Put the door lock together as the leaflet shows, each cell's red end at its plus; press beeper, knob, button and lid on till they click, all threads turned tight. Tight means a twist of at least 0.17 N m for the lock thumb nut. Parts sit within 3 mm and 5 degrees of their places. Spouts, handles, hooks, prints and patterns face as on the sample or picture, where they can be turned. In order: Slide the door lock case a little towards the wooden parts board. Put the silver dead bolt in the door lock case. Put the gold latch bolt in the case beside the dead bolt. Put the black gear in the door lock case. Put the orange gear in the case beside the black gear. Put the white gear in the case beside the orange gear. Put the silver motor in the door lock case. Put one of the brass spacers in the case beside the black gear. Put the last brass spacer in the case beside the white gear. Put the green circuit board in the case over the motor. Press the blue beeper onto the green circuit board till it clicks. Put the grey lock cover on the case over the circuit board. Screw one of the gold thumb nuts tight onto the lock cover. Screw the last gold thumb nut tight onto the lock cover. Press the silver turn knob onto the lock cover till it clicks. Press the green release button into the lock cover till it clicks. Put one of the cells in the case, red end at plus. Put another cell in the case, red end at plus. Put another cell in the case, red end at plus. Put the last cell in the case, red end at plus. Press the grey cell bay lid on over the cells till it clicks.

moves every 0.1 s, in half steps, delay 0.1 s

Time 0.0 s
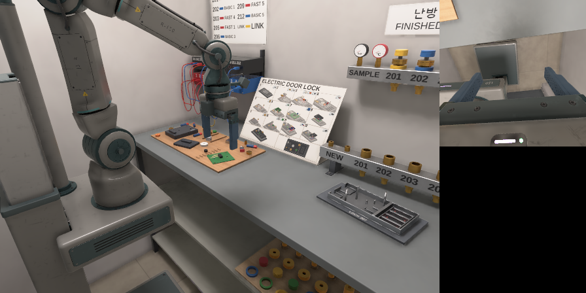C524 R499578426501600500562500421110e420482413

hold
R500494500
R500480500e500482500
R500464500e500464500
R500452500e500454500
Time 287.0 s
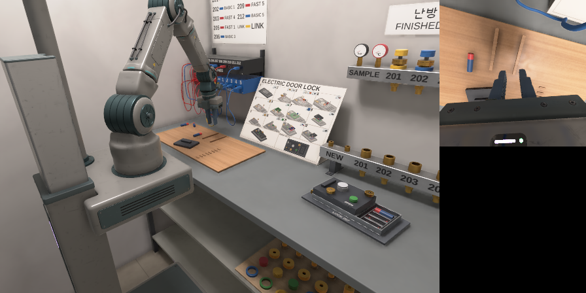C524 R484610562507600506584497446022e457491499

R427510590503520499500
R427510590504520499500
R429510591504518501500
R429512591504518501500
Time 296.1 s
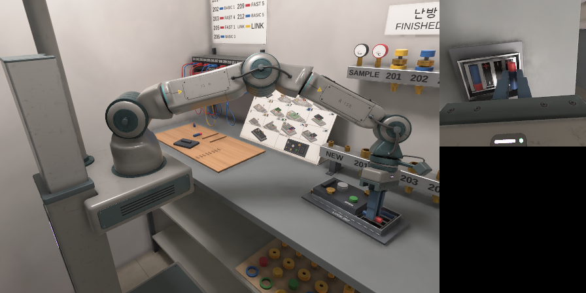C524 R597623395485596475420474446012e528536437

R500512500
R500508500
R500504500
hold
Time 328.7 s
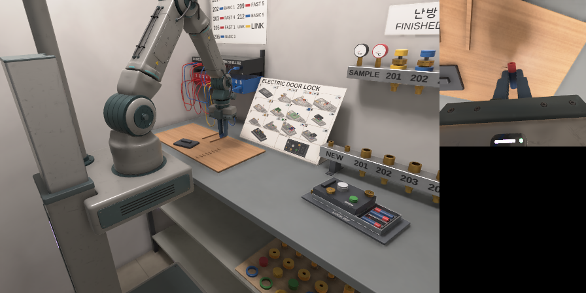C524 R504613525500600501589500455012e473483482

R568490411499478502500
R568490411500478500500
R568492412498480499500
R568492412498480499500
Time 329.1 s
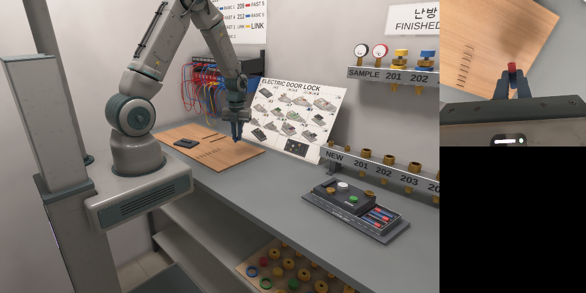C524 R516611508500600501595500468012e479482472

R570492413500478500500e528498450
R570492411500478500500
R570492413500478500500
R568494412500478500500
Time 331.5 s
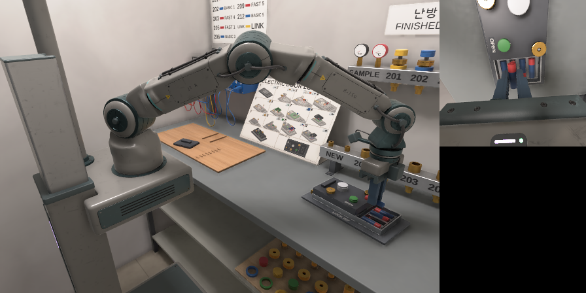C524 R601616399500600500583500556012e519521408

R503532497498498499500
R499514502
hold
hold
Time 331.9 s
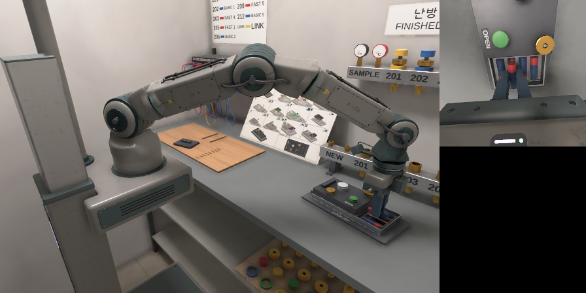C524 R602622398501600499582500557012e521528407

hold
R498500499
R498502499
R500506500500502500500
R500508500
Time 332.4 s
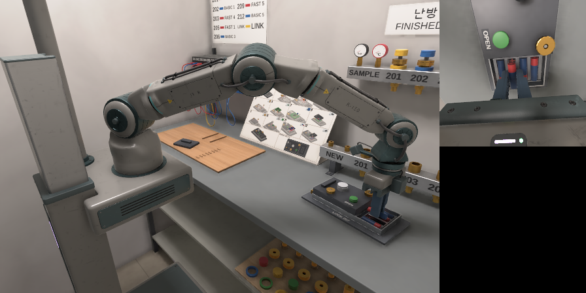C524 R602623398501600499583500556012e521528407

R500510500
R500512500
R500512500
hold
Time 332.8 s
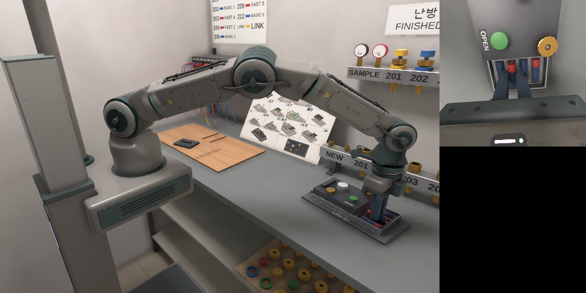C524 R602625398501600499583500556012e522529407

hold
hold
R500500500500500500504
hold
hold
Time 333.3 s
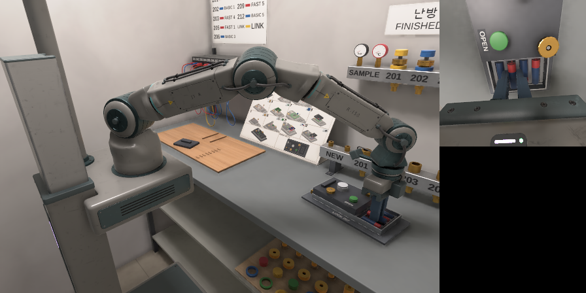C524 R602625398501600499583500556012e522529407

hold
R500496500
R500488500
R500486500502500501500
hold
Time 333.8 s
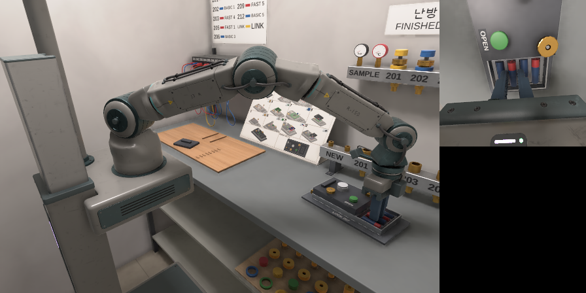C524 R602624398501600499583500556016e522529407

hold
R500500500
hold
R500498500501500498484
hold
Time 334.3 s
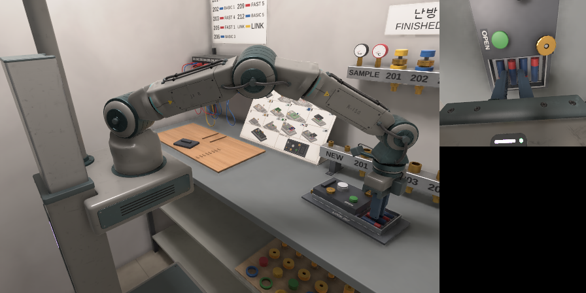C524 R602623398500600500583500556016e521528407

R500500500500500500500
hold
R500504500
R498506499
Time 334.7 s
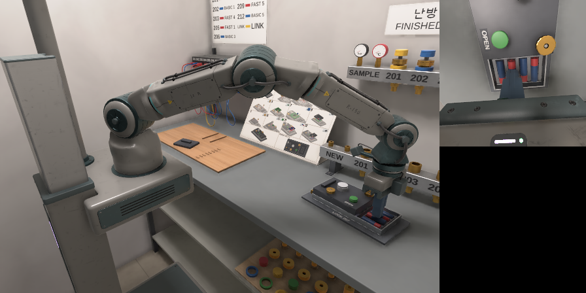C524 R602623398501600500583499556000e522529407

R500510500
R500512500
R500516500
R500520500
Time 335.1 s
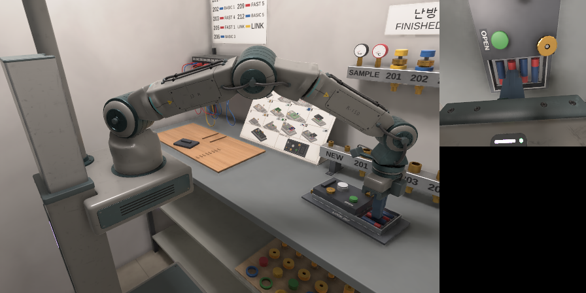C524 R602624398501600500583499556000e522529407

R500522500
R498522499
R497526501
R497530501
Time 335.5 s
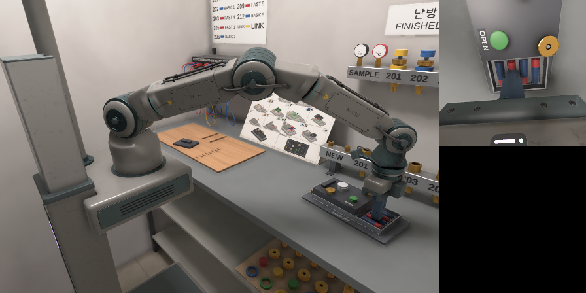C524 R602625397501600500583499556000e522530406

R497536501
R497540501
R497546501
R497550501
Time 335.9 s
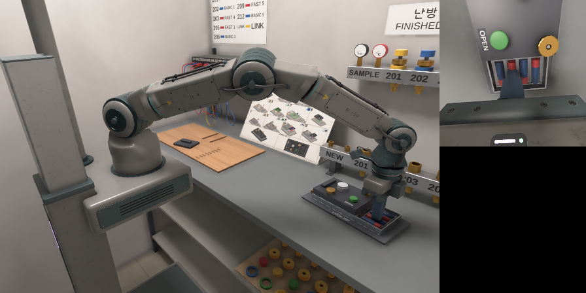C524 R602625397502600501583498556000e522530406

R504504499500500500500
R502504501499500502500
hold
hold
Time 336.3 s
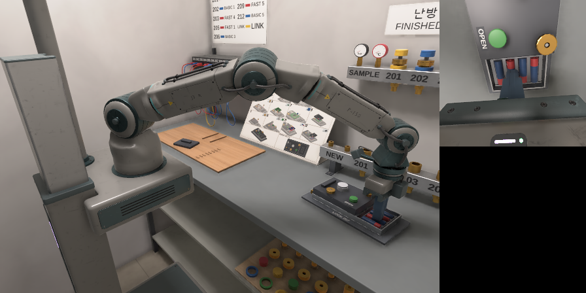C524 R603625397501600501583499556000e522530407

hold
hold
R496496501
R496488501
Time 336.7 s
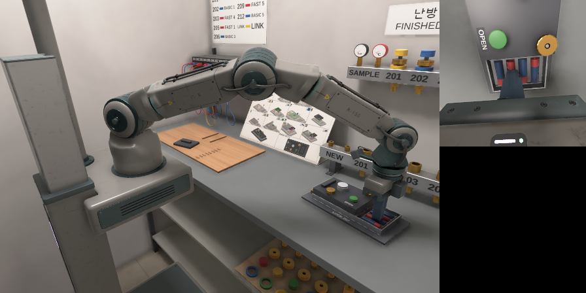C524 R602625397501600500583499556000e522529407

R497486501
R500492500
hold
hold
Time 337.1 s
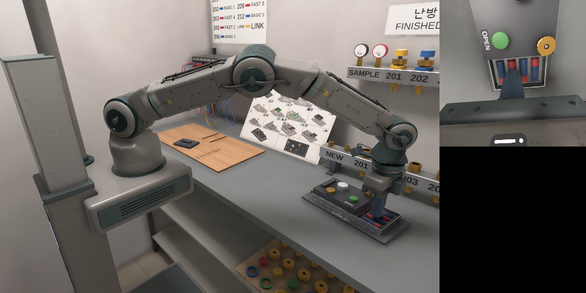C524 R602623398501600500583499556000e521528407

R497478503500500500528
R491456510
R466448533500498500500
R439458560499496502500
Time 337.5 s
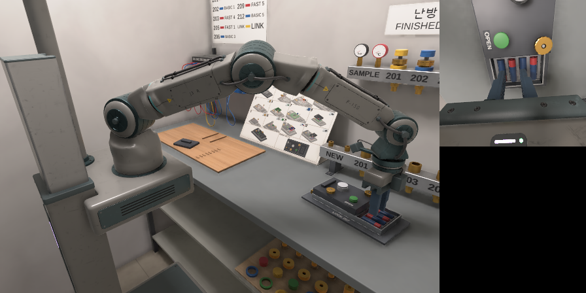C524 R600618399501600500583499556028e519520407

R423468578499494502500
R419476583500494500500
R417484583500494500500
R417488583500494500500
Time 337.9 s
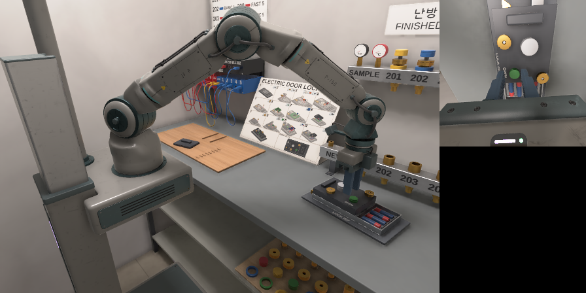C524 R585611415501600500580499560028e510502414

R418490581499492502500
R419492581501492503500
R419494581501494503500
R417496583500494500500
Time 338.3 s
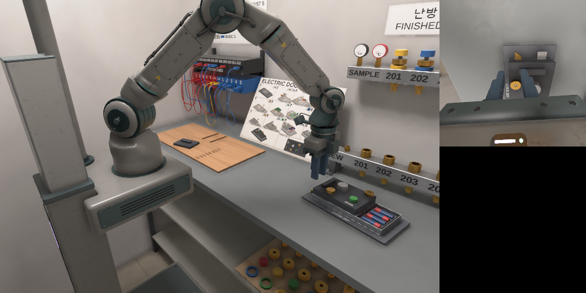C524 R568610433501600500577499564028e502491422

R417496583500494500500
R418496581499494502500
R419496581501494503500
R419498581502494501500
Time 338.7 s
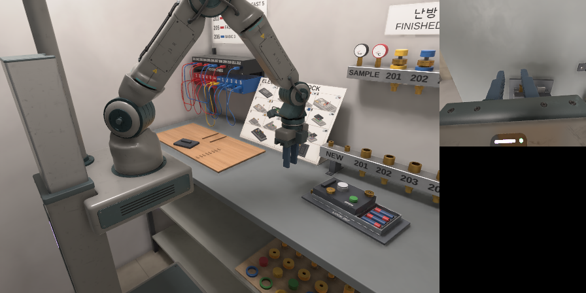C524 R551609450501600500574500567028e494483432

R418500581500494500500
R418500581499494502500
R419500583499494502500
R419500581500494500500
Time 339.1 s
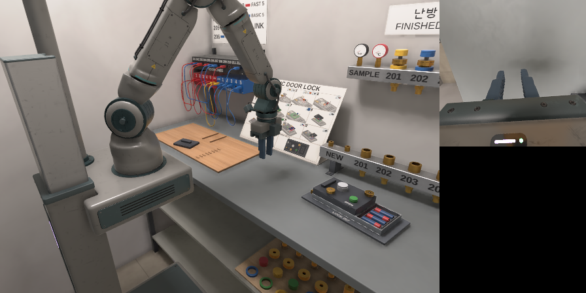C524 R533609468500600500571500570028e488479441

R418502581500494500500
R419504581502494501500
R419504581501494503500
R419504581499492502500
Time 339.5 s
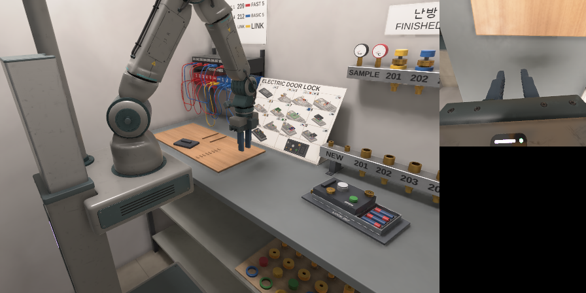C524 R516609485500600500568499573028e482476452

R419504581500492500500
R419506581500494500500
R419506581500494500500
R419508581502494501500
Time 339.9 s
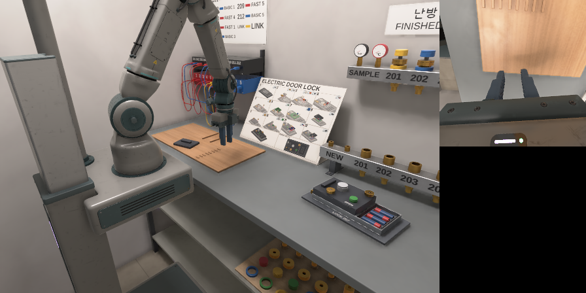C524 R501610500500600500565500576028e478476460

R419508581502494501500
R419510581499494502500
R421510582500494500500
R421512582500494500500
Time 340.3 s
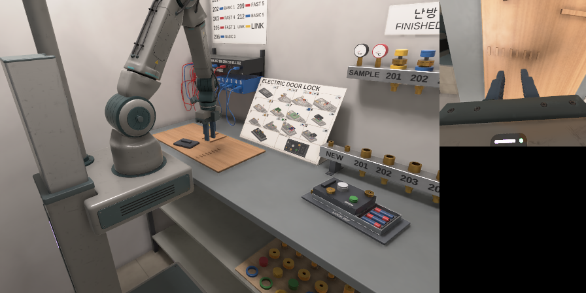C524 R484612518500600500561500579028e472478472

R419514581502494501500
R421518582502494501500
R425522579502494501500
R431526570500494500500
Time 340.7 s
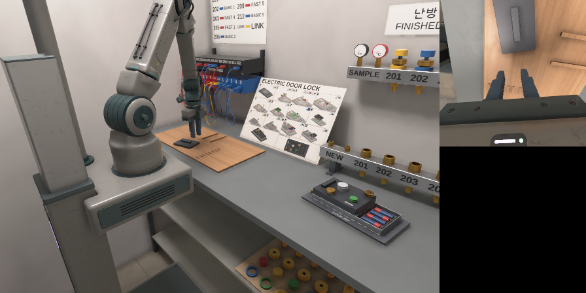C524 R467615535500600500558500581028e466483486

R450528551
R469526530500498500500
R488516513
R497506503502498501500
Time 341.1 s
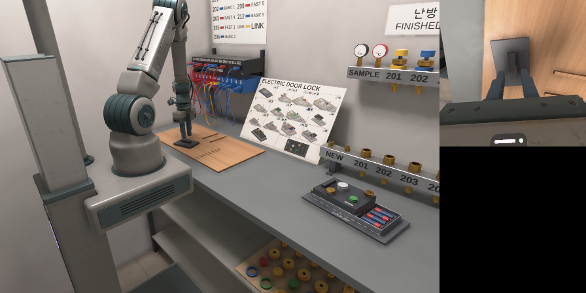C524 R456621547500600500555500583028e462490497

R500500500
hold
hold
hold
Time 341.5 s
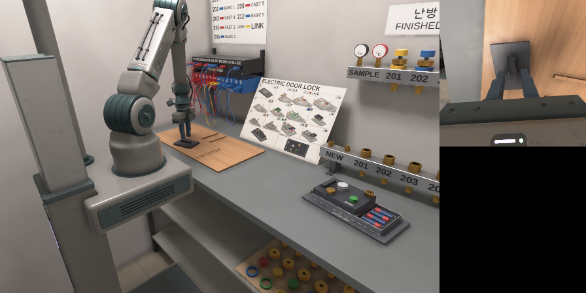C524 R456621547500600500555500584028e462490497

R501514498
R499528497501500503500
R498530499
R500520500
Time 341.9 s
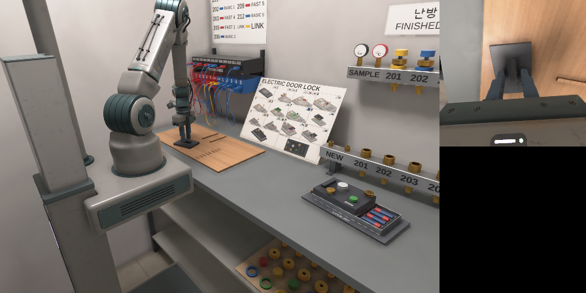C524 R456626547499600501555500584028e463493499

R500510500
hold
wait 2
R500500500500500500480
hold
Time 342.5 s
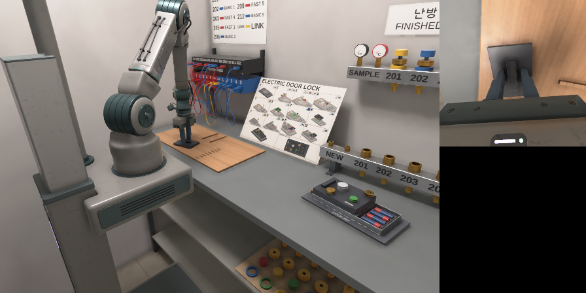C524 R456627547499600501555500584028e463493500

hold
hold
R504490495500502500500
R510472488500504500500
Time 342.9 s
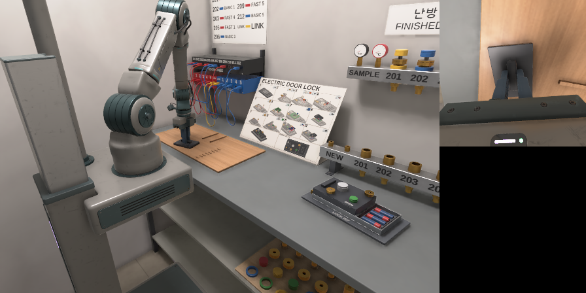C524 R456627547499600501555500584014e463493500

R527458473500510500500
R552456447500520500500
R571460430500526500500e516456438
R577466422498528499500
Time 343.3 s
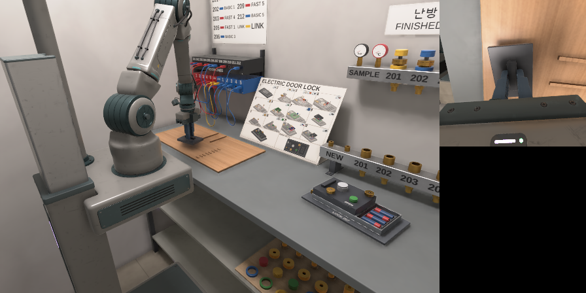C524 R463619539499600501563500577014e465487492

R577472422498530499500
R579478422498530499500
R580480421500530500500
R580482421500530500500
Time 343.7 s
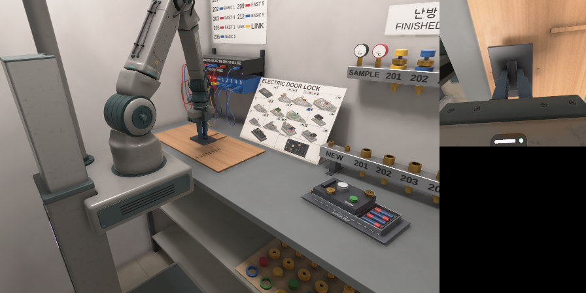C524 R480613523499600501578500562014e468480479

R580484421500530500500
R579486422498530499500
R579486422498530499500
R580486421498530499500
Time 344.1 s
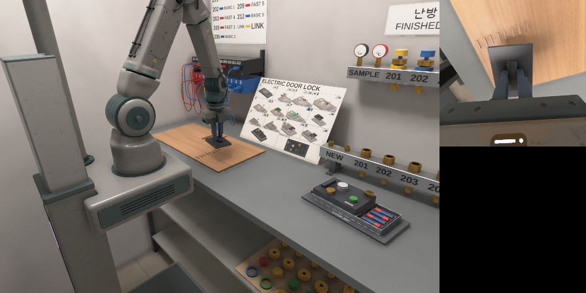C524 R497610506499600501590500543014e473476467

R580488421500530500500
R580490421500530500500
R580490421500532500500
R582490421498532499500
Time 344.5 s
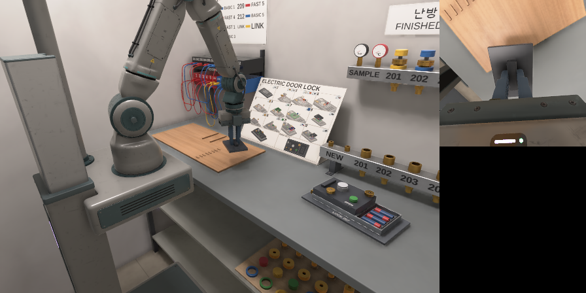C524 R516607487499600501598500519014e479475455

R582490421498530499500
R581492423500530500500
R580492421501530498500
R580494421501530498500
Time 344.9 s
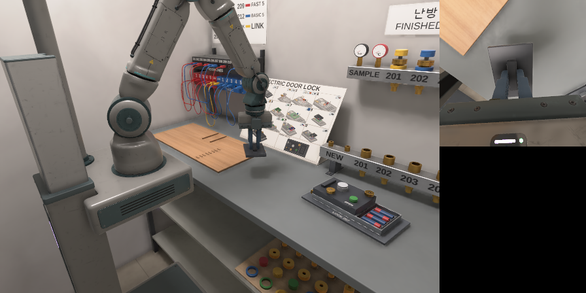C524 R533605470500600501600500497014e484477447

R580494421500530500500
R582496421500530500500
R582496421498530499500
R580496421498530499500
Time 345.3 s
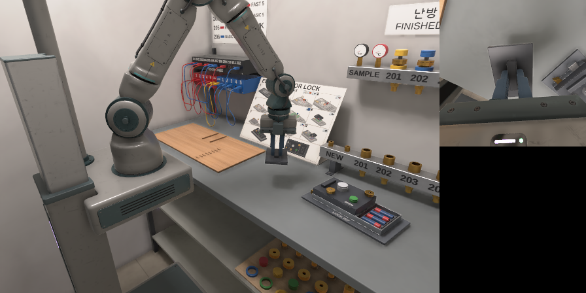C524 R550604453500600501597500475014e491481440

R582496421498530499500
R582498421501530498500
R582500421501532498500
R580500421500532500500
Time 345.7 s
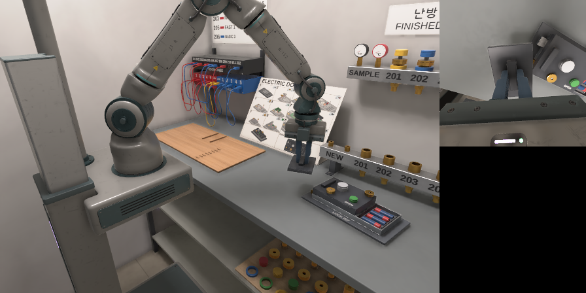C524 R567604436500600501589500454014e500488434

R582500421500530500500
R582502421500530500500
R582504419499530497500
R582508421499530497500
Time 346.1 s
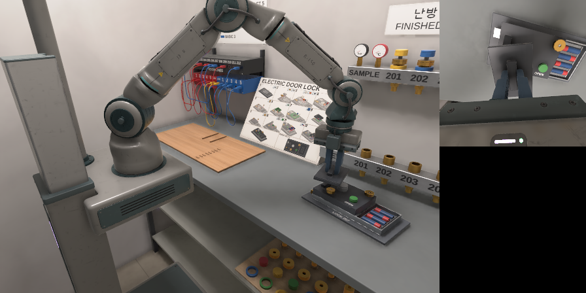C524 R582604421500600501578501438014e507495429

R580510421500530500500
R580514421500530500500
R572530431501526498500
R554554448499520497500
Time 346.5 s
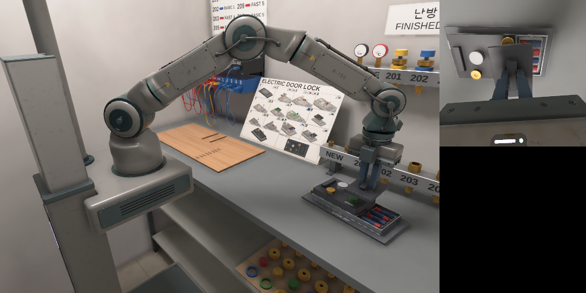C524 R599607404500600501563501422014e518511422

R533562469499512497500
R516554488
R505534497
R499516502500500500500
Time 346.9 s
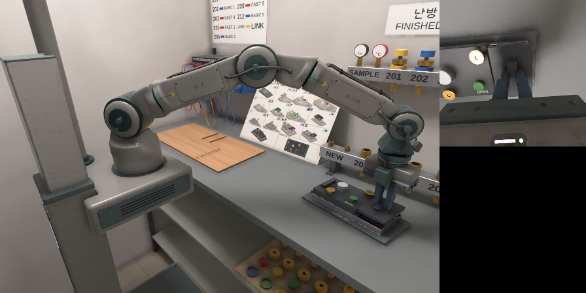C524 R605619398501600501557500418014e524528418

hold
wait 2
R499500502
R497502503501500498500
R497506503
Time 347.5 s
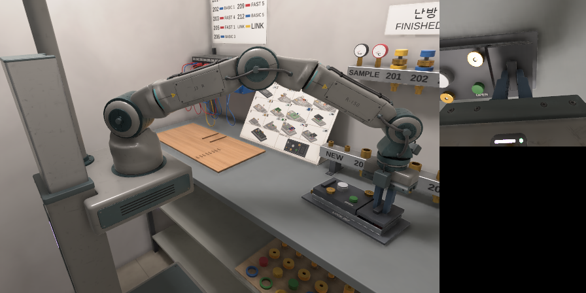C524 R604620399501600501557500418014e524528418

R497508501
R499512502
R499512502
R500512500
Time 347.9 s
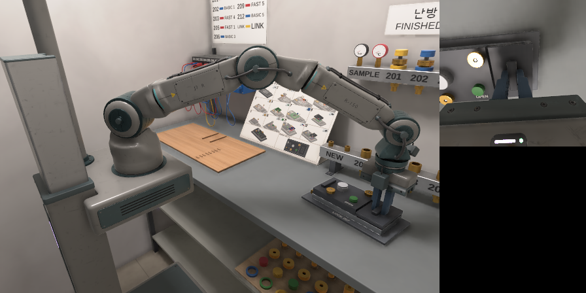C524 R604622399502600501557500418014e524528418

R500514500
R500518500
R500524500
R500528500
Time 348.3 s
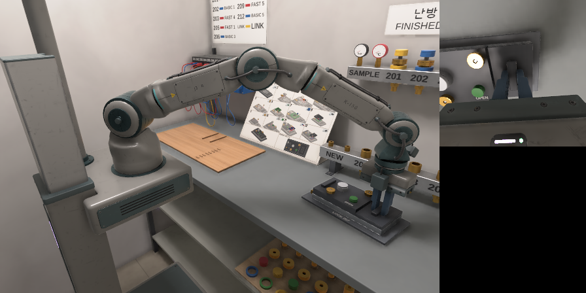C524 R604622399502600501557500418014e525529418

R500532500
R500536500
R500542500
R500546500
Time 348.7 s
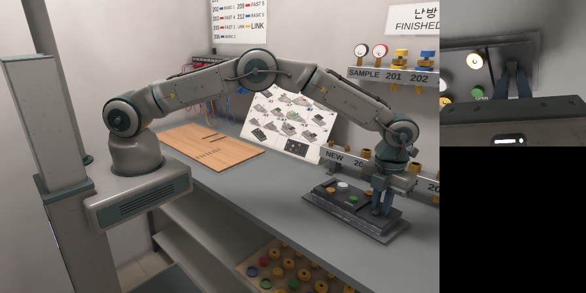C524 R604622399502600501557500418014e525529418

R500552500
R504506499
hold
hold
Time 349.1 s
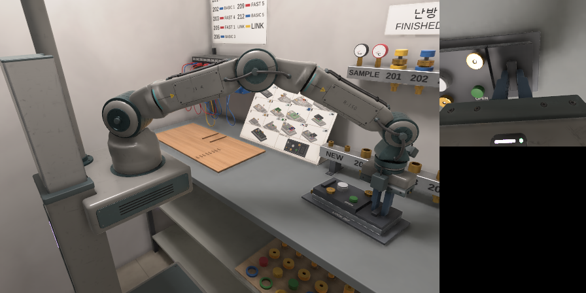C524 R604622399502600501557500418014e525529418

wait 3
R504504499
R504502499
hold
hold
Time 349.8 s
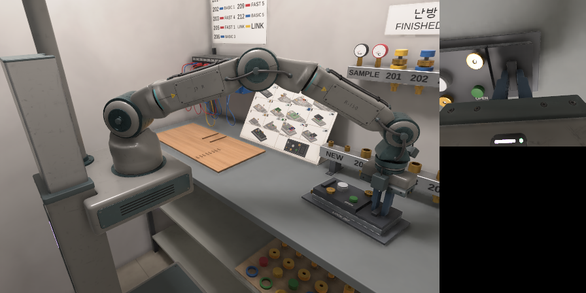C524 R604622399502600501557500418014e525529418

R500500500
hold
hold
hold
R502500501500500500526
